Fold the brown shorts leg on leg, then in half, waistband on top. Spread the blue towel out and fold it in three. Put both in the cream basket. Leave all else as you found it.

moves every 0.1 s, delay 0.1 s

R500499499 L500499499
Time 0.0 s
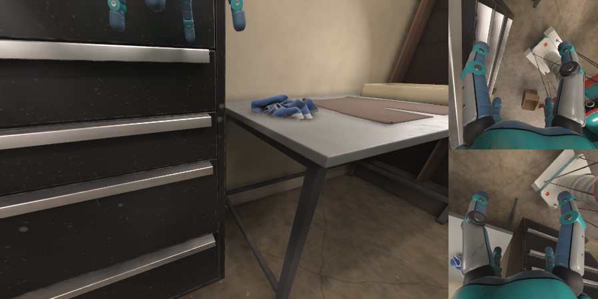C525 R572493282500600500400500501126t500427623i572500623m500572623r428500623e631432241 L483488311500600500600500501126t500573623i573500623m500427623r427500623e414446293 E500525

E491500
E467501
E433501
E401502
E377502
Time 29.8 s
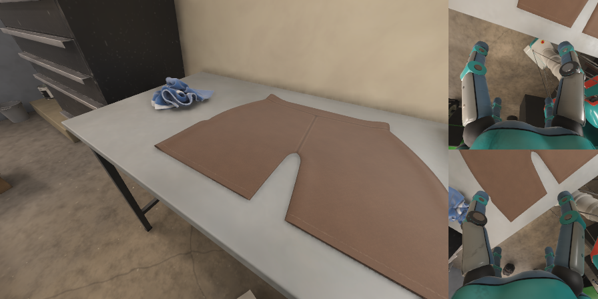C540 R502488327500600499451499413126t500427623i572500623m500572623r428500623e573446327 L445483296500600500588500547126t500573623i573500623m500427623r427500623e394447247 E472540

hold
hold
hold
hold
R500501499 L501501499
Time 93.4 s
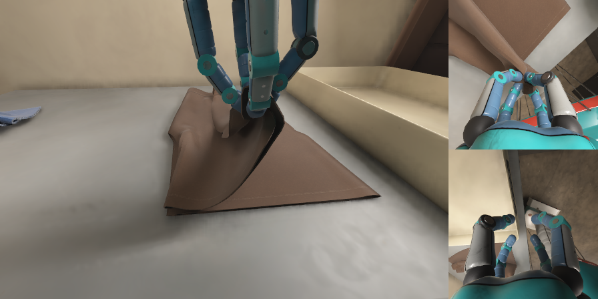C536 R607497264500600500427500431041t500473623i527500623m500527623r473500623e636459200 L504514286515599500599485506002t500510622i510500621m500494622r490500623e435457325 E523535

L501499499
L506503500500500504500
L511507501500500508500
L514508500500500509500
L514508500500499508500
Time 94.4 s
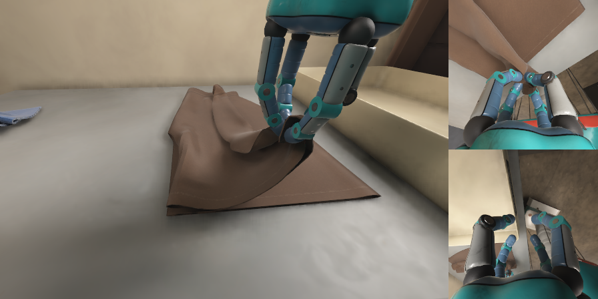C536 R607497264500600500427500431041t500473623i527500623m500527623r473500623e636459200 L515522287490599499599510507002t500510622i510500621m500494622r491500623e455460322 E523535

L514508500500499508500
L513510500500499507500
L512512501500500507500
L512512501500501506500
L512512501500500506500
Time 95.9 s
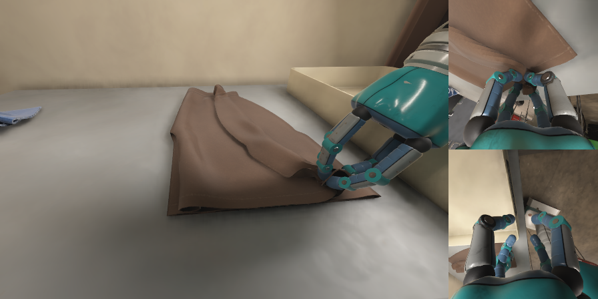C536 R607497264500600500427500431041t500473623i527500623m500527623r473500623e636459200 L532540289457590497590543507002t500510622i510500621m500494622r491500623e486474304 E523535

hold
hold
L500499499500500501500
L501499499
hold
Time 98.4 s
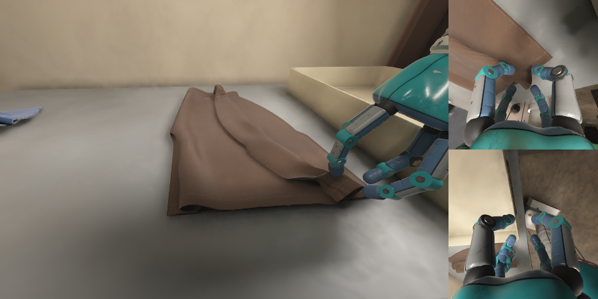C536 R607497264500600500427500431041t500473623i527500623m500527623r473500623e636459200 L539538288469595498595531507040t500527623i527500623m500473623r473500623e486472303 E523535

L511495499500500494500
L510494499501500494500
L504490501501500494500
L497484504500500494500
L495482505500500494500
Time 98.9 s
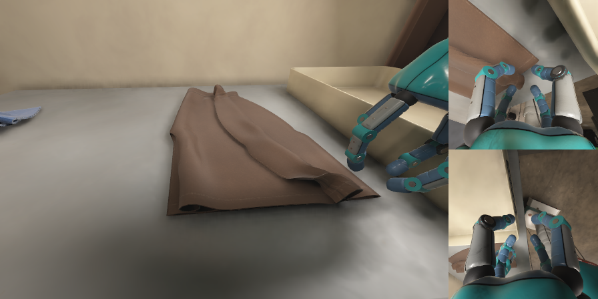C536 R607497264500600500427500431041t500473623i527500623m500527623r473500623e636459200 L544534289480598499598520508040t500527623i527500623m500473623r473500623e485470305 E523535

L495482505500500495500
L495482505500500495500
L495483504501500495500
L497489502
hold
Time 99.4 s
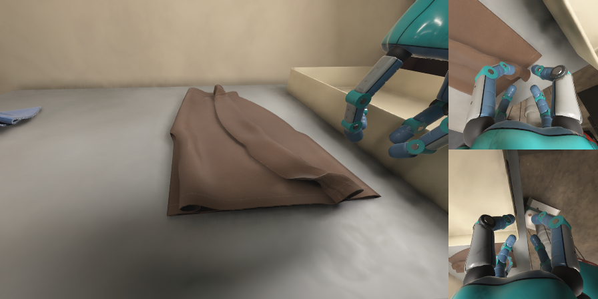C536 R607497264500600500427500431041t500473623i527500623m500527623r473500623e636459199 L541525291490600500599510508040t500527623i527500623m500473623r473500623e478464311 E523535

hold
hold
L489498509501503496500t500504500i504500500m500496500r496500500
L480497517502506493500t500513500i513500500m500487500r488500500
L476496521503507492500t500520500i521500500m500479500r480500500
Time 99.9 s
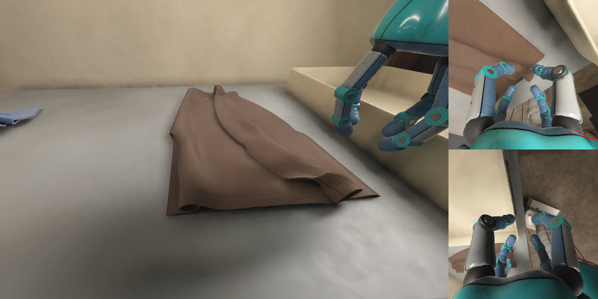C536 R607497264500600500427500431041t500473623i527500623m500527623r473500623e636459200 L538525294494600501600506505044t500529623i528500623m500472623r471500623e474463313 E523535

L477496520503507492500t500525500i526500500m500474500r474500500
L477497519503507492500t500525500i528500500m500472500r472500500
L477497520502507492500t500527499i524500500m500475500r475500500
L477497520502507491500t500518500i519500499m500481499r481500499
L478496520503506491500t500511499
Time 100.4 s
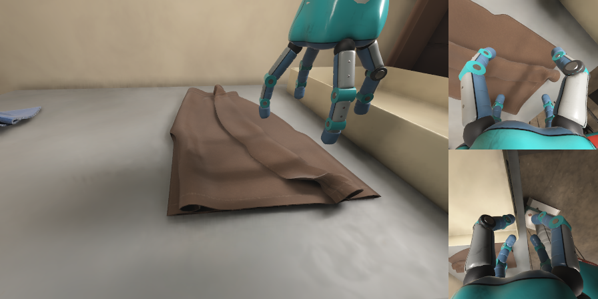C536 R607497264500600500427500431041t500473623i527500623m500527623r473500623e636459199 L526523306510599506599490491119t500567623i565500624m500434624r435500624e454462322 E523535

L477496520503506492500t500503500
L477497520503507492500
L480500517504507493500
L482503514504506495500
L483503512504505495500
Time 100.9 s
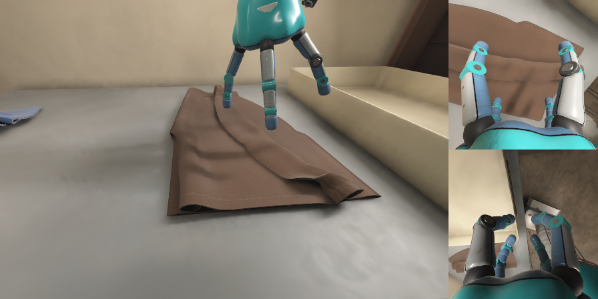C536 R607497264500600500427500431041t500473623i527500623m500527623r473500623e636459199 L515523317526596511595477477126t500573623i573500623m500427623r427500623e432463326 E523535

L483503512504505495500
L483503513504505495500
L483503513505506495500
L483504513505506495500
L483504512504505494500
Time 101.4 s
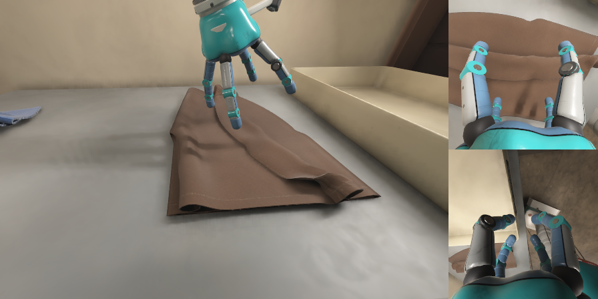C536 R607497264500600500427500431041t500473623i527500623m500527623r473500623e636459200 L506525324536592515589471465126t500573623i573500623m500427623r427500623e417466325 E523535

L483503512504505494500
L485503512504505495500e477499493
L491505508e487500496
L498507502501501499500
L501508500
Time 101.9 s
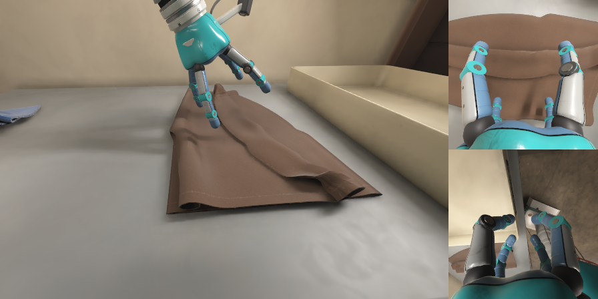C536 R607496264500600500427500431041t500473623i527500623m500527623r473500623e636459200 L499527330545588518584466457126t500573623i573500623m500427623r427500623e404466321 E523535

L501508499
L501508499
L501508500
L500508500
L500507499
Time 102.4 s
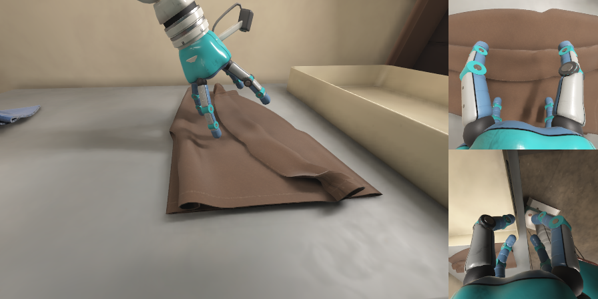C536 R607496264500600500427500431041t500473623i527500623m500527623r473500623e636459200 L500533330545587518583466457126t500573623i573500623m500427623r427500623e405470322 E523535

L501507499
L501507500
L500504500
hold
hold
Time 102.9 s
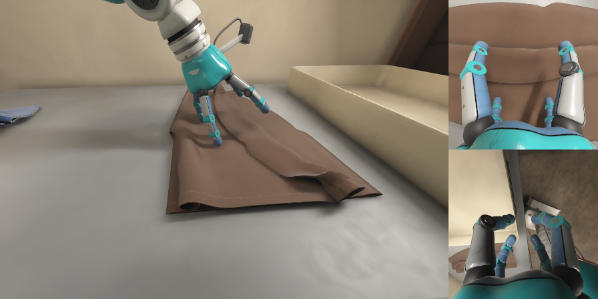C536 R607496264500600500427500431041t500473623i527500623m500527623r473500623e636459200 L500537330545588518584466457126t500573623i573500623m500427623r427500623e406472322 E523535

L507498502
L514499505
L516499506
L515498506
L515498505
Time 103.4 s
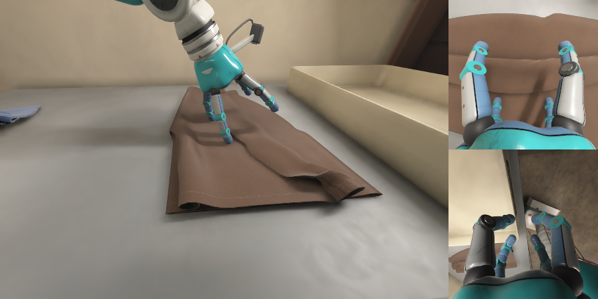C536 R607496264500600500427500431041t500473623i527500623m500527623r473500623e636459200 L506536332545588518583466457126t500573623i573500623m500427623r427500623e410473324 E523535

L516499505
L516499506
L515498506
L514497505
L513497504
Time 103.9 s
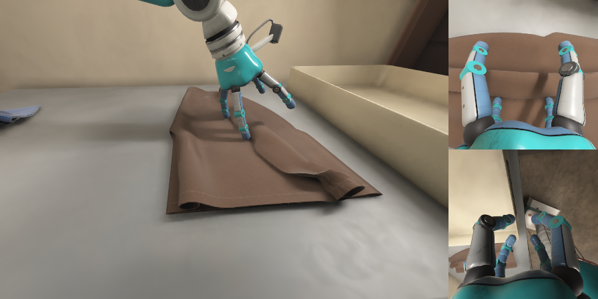C536 R607496264500600500427500431041t500473623i527500623m500527623r473500623e636459200 L514536336545588518584466457126t500573623i573500623m500427623r427500623e418475325 E523535

L513497504
L513497505
L513496505
L513496504e512497500
L512496504
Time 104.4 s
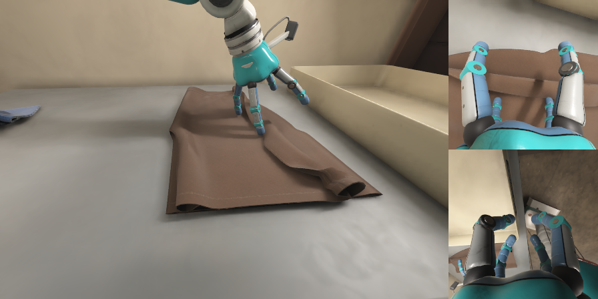C536 R607496264500600500427500431041t500473623i527500623m500527623r473500623e636459200 L522535339545588518583466457126t500573623i573500623m500427623r427500623e426475326 E523535

L513497504
L514498505
L515496506
L515496506
L515496505
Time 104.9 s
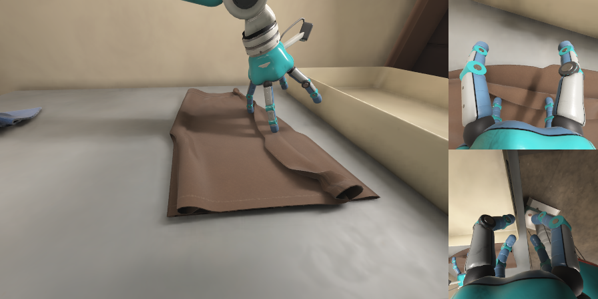C536 R607498264500600500427500431041t500473623i527500623m500527623r473500623e636459199 L529536342545588518584466457126t500573623i573500623m500427623r427500623e433476326 E523535

L515496505
L516496506
L516496506
L514495505500500501500
L509488503499500503500
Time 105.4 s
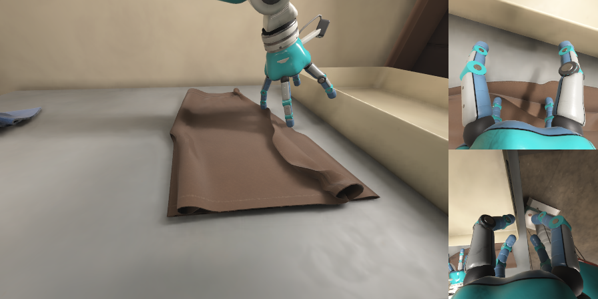C536 R607498264500600500427500431041t500473623i527500623m500527623r473500623e636459199 L538534345545588517584466457126t500573623i573500623m500427623r427500623e442477325 E523535

L504481501499500504500
L502478500498500506500
L502478500498500506500
L502478501498500506500
L501479501498500506500
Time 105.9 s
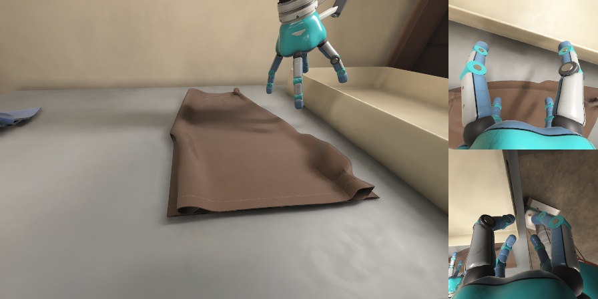C536 R607498264500600500427500431041t500473623i527500623m500527623r473500623e636459199 L540525346536592514586473458126t500573623i573500623m500427623r427500623e449471324 E523535

L501486500
hold
hold
L500499499500500500500
hold
L499499500
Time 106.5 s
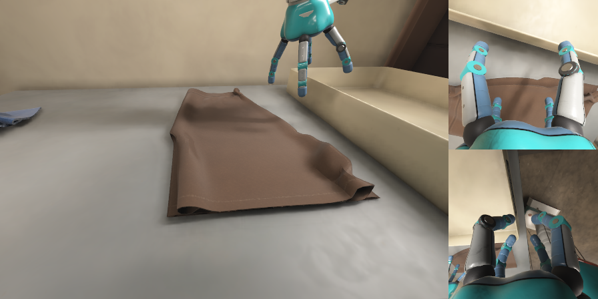C536 R607498264500600500427500431041t500473623i527500623m500527623r473500623e636459199 L541520346532594513588476458126t500573623i573500623m500427623r427500623e453468323 E523535

L497498501 B500500498
R500499497 L497498501500499500500 B500500496
R501499495 L497499500 B500500492
R502498494500501500500 L497499500 B499500489
R502498494500502500500 L495498500500499500500 B499500487
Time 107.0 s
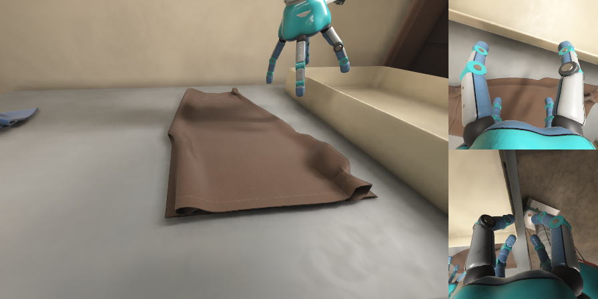C536 R608498262500600500427500432041t500473623i527500623m500527623r473500623e636459199 L540521347532594513588476459126t500573623i573500623m500427623r427500623e451467323 E523535

R502499494 L493498502500498500500 B499499486
R502499495 L490499504500498500500 B499498484
R502499495500501500500 L488498504500497500500 B499498482
R502498496 L487498503500497500500 B499497481
R502498496 L486499504500497500500 B499496480
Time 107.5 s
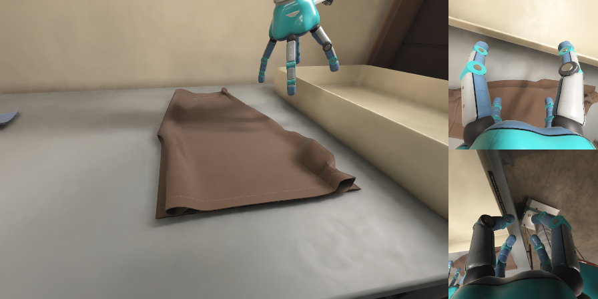C536 R609498260500600500425500433041t500473623i527500623m500527623r473500623e636458196 L535520349532594514589476463126t500573623i573500623m500427623r427500623e447467324 E523535

R502499496 L484499505500496500500 B499495479
R502499496501501500500 L482498505500496500500 B499495478
R502499496 L482498505500496500500 B499494477
R502498496 L482499505500496500500 B499493475
R503498496 L481499504500496500500 B499492474
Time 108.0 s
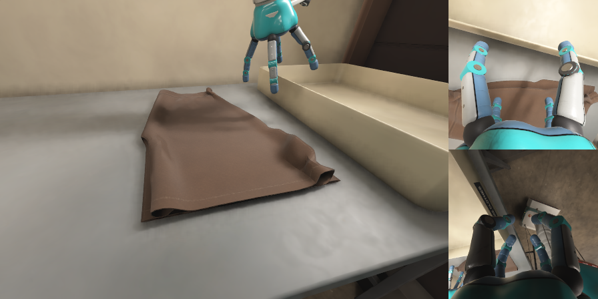C536 R610498258500600500425500434041t500473623i527500623m500527623r473500623e636457193 L526520352531594516592475469126t500573623i573500623m500427623r427500623e439467325 E523535

R503499496 L481498504500496500500 B500491474
R502499497500501500500 L480498504500496500500 B500490474
L479499504500495500500 B500489476
R501498500500500500500 L477499503500495500500 B500488475
R501498499 L479498502500496500500 B500487477
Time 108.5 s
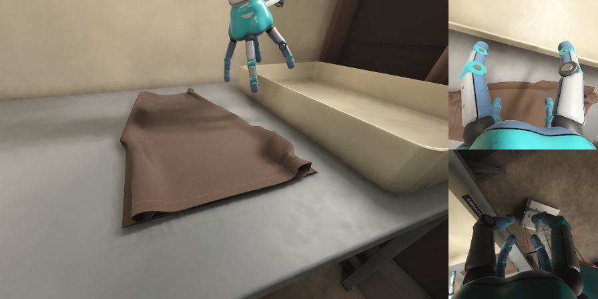C536 R612498257500600500424500435041t500473623i527500623m500527623r473500623e636456192 L515520355529594519594475477126t500573623i573500623m500427623r427500623e429466325 E523535

R501499500 L479498503500495500500 B500486478
R501499500500499500500 L479498502500495500500 B500485479
R501499500 L480499501500496501500 B499484482
R500498501 L481499500500496501500 B499483483
R500498500 L483498500500496500500 B500483481
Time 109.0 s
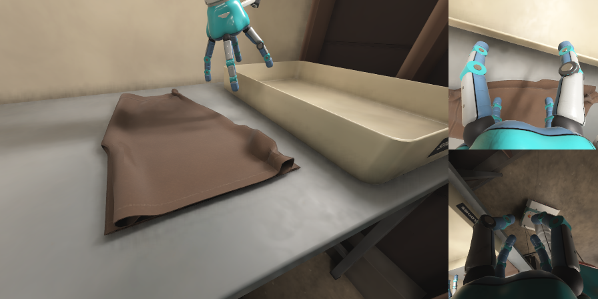C536 R612498258500600500425500434041t500473623i527500623m500527623r473500623e636457191 L503521356527594521596476485126t500573623i573500623m500427623r427500623e419465325 E523535

L487498500500497500500 B500482484
R500500503500499500500 L486499500500497500500 B499481490
R498498504500498500500 L484498499500497500500 B499481491
R499497502 L488498498500498500500e491494497 B500480490
R501499501 L493499499500498500500e494495498 B500480493
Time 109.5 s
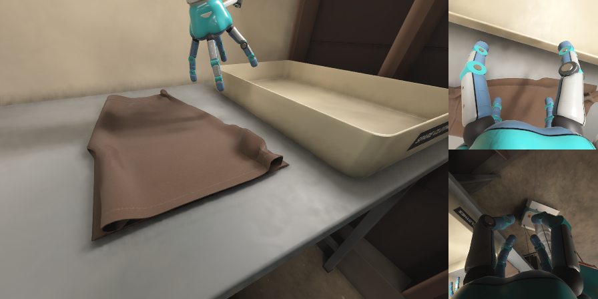C536 R612497259500600500426500433041t500473623i527500623m500527623r473500623e636457193 L495520356526594523597476491126t500573623i573500623m500427623r427500623e412464323 E523535

R500500503500499500500 L494498500e496500499
R497498505500498499500 L492498499500498500500e493499498
R497499504 L494499499e496501499
R499499502 L497499500e497499499
Le500500500
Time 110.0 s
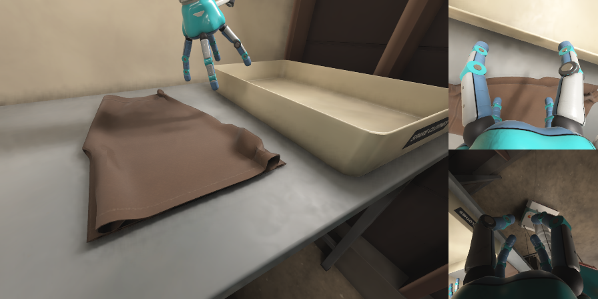C536 R612497261500600500427500431041t500473623i527500623m500527623r473500623e636458195 L492520356525594524597476494126t500573623i573500623m500427623r427500623e410462323 E523535

hold
hold
R500499500
hold
hold
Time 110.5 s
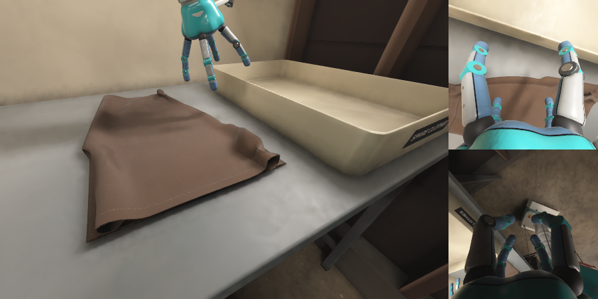C536 R612497262500600500427500431041t500473623i527500623m500527623r473500623e636458195 L492520356525594524597476494126t500573623i573500623m500427623r427500623e409462323 E523535

L485499505497502503500t500497500i497500500m500503500r502500500 B500500500
L471500511494504506500t500489500i489500500m500511500r511500500
L466500513493505506500t500488500i488500500m500512500r512500500
L465500513494505506500t500490500i489500500m500511500r511500500
L466500513494505507500t500493500i489500500m500511500r510500500
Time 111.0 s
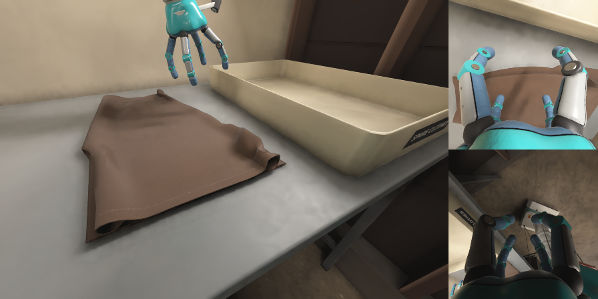C536 R612497262500600500427500431041t500473623i527500623m500527623r473500623e636458196 L480521361519597514598482490110t500562624i562500623m500438624r438500624e405462321 E523535

L466501514493505507500t500494500i489500500m500511500r511500500
L467501513493505507500t500495500i489500500m500511500r510500500
L467500513494505507500t500494500i489500500m500511500r510500500
L466500513494504507500t500493500i496500500m500505500r510500500
L467501512494504506500t500492500i495500500m500505500r504500500
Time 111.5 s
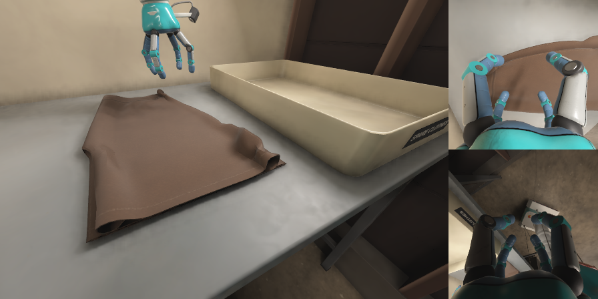C536 R612497262500600500427500431041t500473623i527500623m500527623r473500623e636458196 L461522368507600500598493482086t500553624i546500623m500454624r453500624e402462320 E523535

L470505511495504503500t500492500i496500500m500504500r504500500
L473510510496504500500t500501499m500504499r504500499
L475511509497503498500t500492499i483500497m500517497r519500496
L475511509497503498500t500498500i499500500m500502500r502500500
L476511508497503498500t500487498i486500497m500514497r513500497
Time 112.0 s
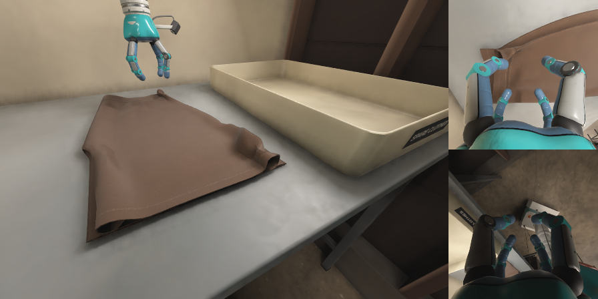C536 R612497262500600500427500431041t500473623i527500623m500527623r473500623e636458196 L445527374505600491597493475066t500544623i536500622m500464622r465500622e401465320 E523535

L476511508497503498500t500499500i507500501m500493501r492500501
L475510509497503498500
L475511509497503498500
L476511509497503498500
L478510508497503498500
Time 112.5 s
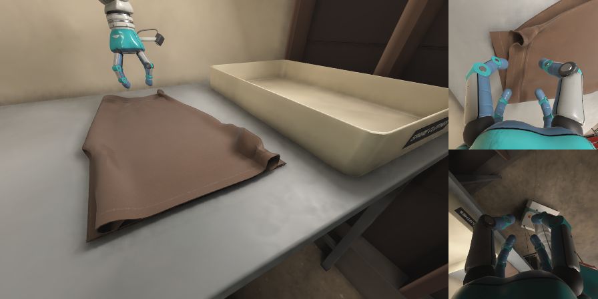C536 R612497262500600500427500431041t500473623i527500623m500527623r473500623e636458196 L431533379508599485595488470068t500541623i541500623m500460623r460500623e400470320 E523535

L486505504498502499500
L495501501
hold
hold
E502500
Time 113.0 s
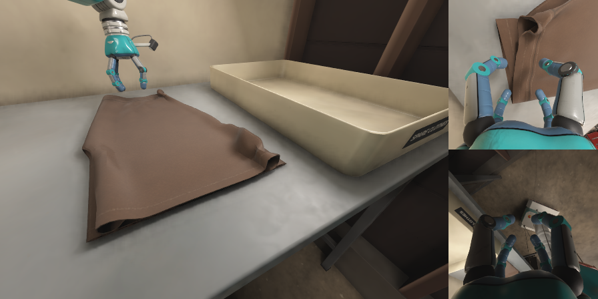C536 R612497262500600500427500431041t500473623i527500623m500527623r473500623e636458196 L427536381509598482594486468069t500541623i542500623m500459623r459500623e402474321 E523535

E518497
E545491
E569486
E575485
E557489
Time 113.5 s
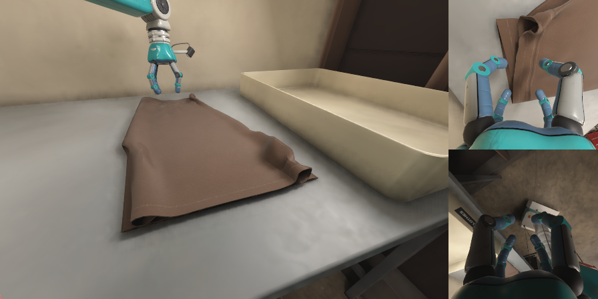C533 R616498239500600500415500447041t500473623i527500623m500527623r473500623e627459169 L458537391505598481586486451069t500541623i542500623m500459623r459500623e422474338 E534533

hold
hold
L499499499
hold
hold
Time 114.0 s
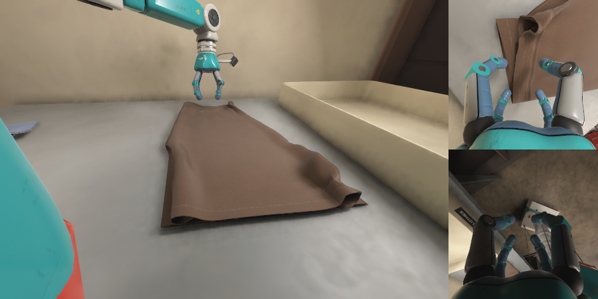C532 R617499220500600500408500460041t500473623i527500623m500527623r473500623e617460150 L483537395502598480577486438069t500541623i542500623m500459623r459500623e440475348 E543532

hold
L499501500501500500500t500502500i501500500m500498500r498500500
L499504500502500500500t500508500i508500500m500492500r492500500
L498506500502500500500
L498506501503500500500i506500500
L499506501
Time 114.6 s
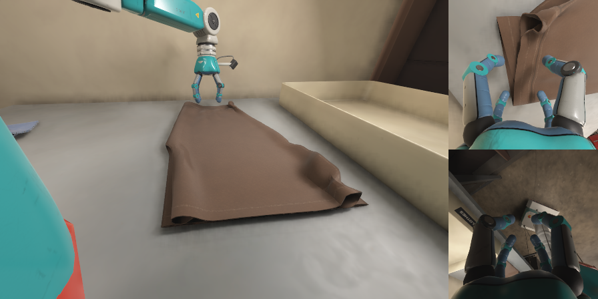C532 R617499220500600500408500460041t500473623i527500623m500527623r473500623e617460150 L483540396502598483577488438082t500548623i548500623m500453623r453500623e439476348 E543532

L499505500502500500500
L499505500
L499504499
L499504499
L500504500
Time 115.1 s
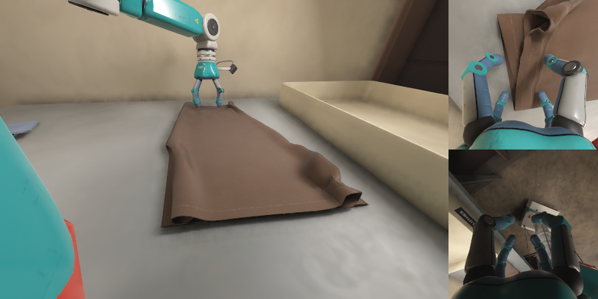C532 R617499220500600500408500460041t500473623i527500623m500527623r473500623e617460150 L483543396502599485577489438085t500549623i549500623m500451623r451500623e438477348 E543532

L500504500
L500504499
L499504499
L499505499
L499505499
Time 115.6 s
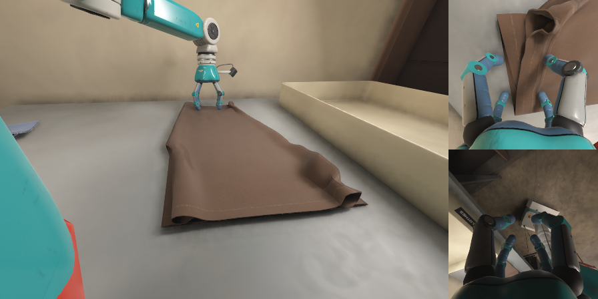C532 R617499220500600500408500460041t500473623i527500623m500527623r473500623e617460150 L483546396502599486577489438085t500549623i549500623m500451623r451500623e438478348 E543532

hold
hold
L499504498500500501500t500495500i495500500m500505500r505500500
L499503497502500501500
L499502496t500495500r505500500
L498501496498500500500t500495500i494500500m500505500r505500500
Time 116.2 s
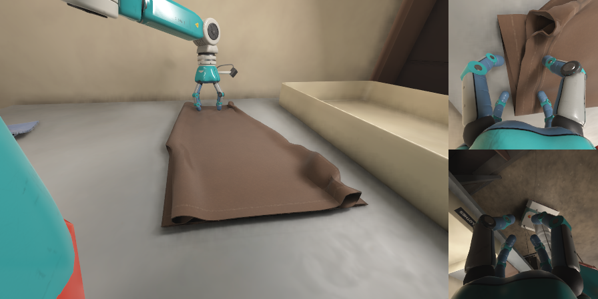C532 R617499220500600500408500460041t500473623i527500623m500527623r473500623e617460150 L483546396502599489578492437079t500546623i547500623m500453623r454500623e437477348 E543532

L498501496t500495500m500505500r505500500
L499501496t500495500i495500500m500505500r505500500
L499501496498500501500t500495500i495500501m500505501r505500500
L499501497497501500500t500495500i495500501m500505501r505500500
L500501496497501500500t500495500m500505500r505500500
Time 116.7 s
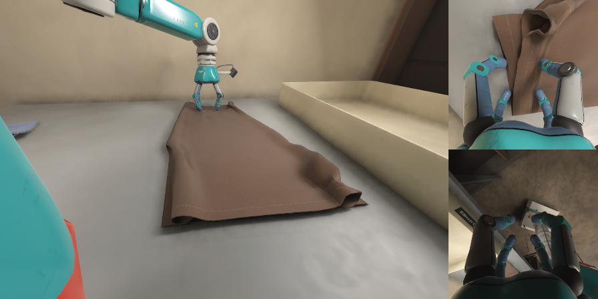C532 R617499220500600500408500460041t500473623i527500623m500527623r473500623e617460150 L483546395502599487578491438067t500539623i542500622m500459623r460500623e436477347 E543532

Lt500495500i495500500m500505500r505500500
L499502496497500500500t500495500i495500500m500505500r505500500
L499502496t500495500i495500500m500505500r505500500
L499502496497500501500t500495500i495500500m500505500r505500500
L499502496497500501500t500495500m500505500r505500500
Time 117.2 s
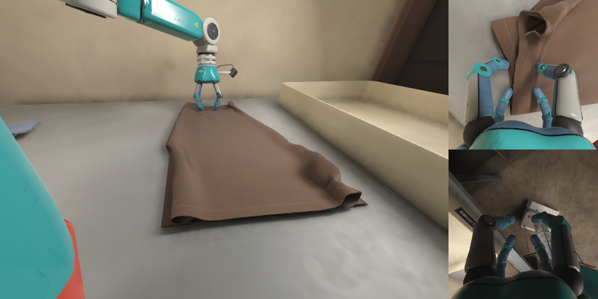C532 R617499220500600500408500460041t500473623i527500623m500527623r473500623e617460150 L483546394502599484577488438054t500532623i538500623m500465623r467500623e437478348 E543532

L499502496497500500500t500495500i496500500m500505500r505500500
L499502496496500500500t500495500i496500501m500505500r505500500
L499502496496500500500t500495500i496500501m500505500r505500500
L499502496496500500500t500495500i496500501m500505500r505500500
L499502495495500500500t500495500i496500500m500505500r505500500
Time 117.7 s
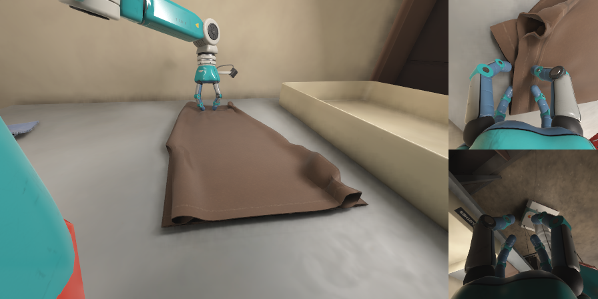C532 R617499220500600500408500460041t500473623i527500623m500527623r473500623e617460150 L483546393503598480577485438040t500524623i533500623m500471623r473500623e438479348 E543532

L499502495495500500500t500495500i496500500m500505500r505500500
L499503496494501500500t500494500i496500501m500505500r505500500
L499502496494501500500t500494500i496500501m500505500r505500500
L500503496494500501500t500494500m500505500r505500500
L500503496494500501500t500494500i496500501m500505500r506500500
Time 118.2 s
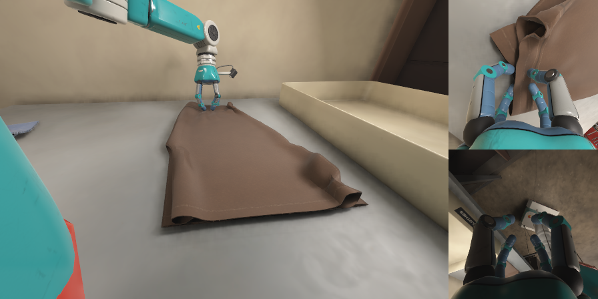C532 R617499220500600500408500460041t500473623i527500623m500527623r473500623e617460150 L483546391504596472577479439027t500517624i527500623m500477623r479500623e441480348 E543532

Lt500494500i496500501m500505500r506500500
Lt500493499i497500501m500505500r506500500
L498503497499500500500t500493499i496500501m500506500r507500499
Lt500492499i496500501m500506500r507500499
Lt500493499i496500500m500506499r508500499
